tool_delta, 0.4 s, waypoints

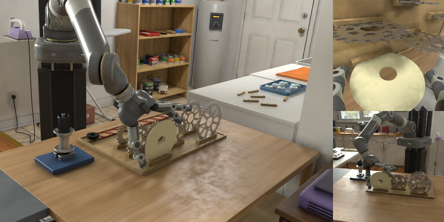R 9 442 1026, 58 79 21, 57 -58 58, 152, tips 0 -90 176, 30 125 157, 0 87 178, -30 125 157. Base. Camera 529, 2 32 95, 100 -7 0

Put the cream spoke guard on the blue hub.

R500500500500500500478t500512500i500500500m500489500r500500500
